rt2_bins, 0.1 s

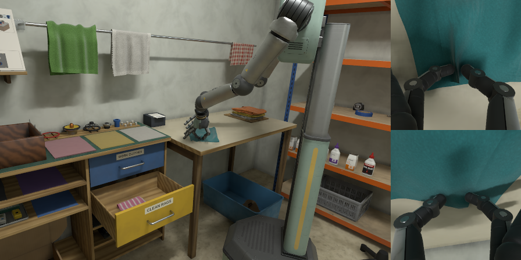R 576 -321 778, 17 -24 -96, 81 59 0, 28, tips 0 -24 144, 23 102 129, 0 21 146, -23 103 129. L 503 -92 776, 5 -31 -95, -98 -19 1, 9, tips 0 17 142, 23 -99 133, 0 -10 142, -23 -98 133. Base. Camera 102 1382 1286, 27 -92 -29, -95 -30 6

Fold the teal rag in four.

0 128 128 128 128 128 128 198 128 128 128 128 128 128 128 128 128 128 128 128 128 128 128 128 128 128 255 128 129 129 128 129 129 128 126 130 128 130 129 128 128 128
